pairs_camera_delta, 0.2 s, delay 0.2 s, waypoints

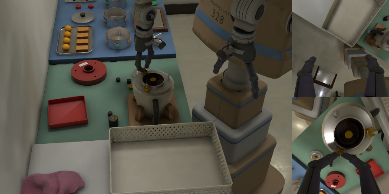R -5 -114 1540, 0 76 65, -56 54 -63, 12, tips 0 -15 146, 0 14 146. L 257 -44 1162, 0 76 65, -63 -51 59, 126, tips 0 75 146, 0 -74 147. Base. Camera 1103, 0 -76 -65

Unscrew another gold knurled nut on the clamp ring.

R: position x=+0 y=+8 z=+6 rotation rx=+0.0 ry=-23.8 rz=-20.0 grip=-2 thumb thumb_x=+0 thumb_y=+3 thumb_z=-1 index index_x=+0 index_y=-3 index_z=-1 | L: position x=+0 y=+0 z=+0 | base forward=+0 left=+0 turn_left=+0.0
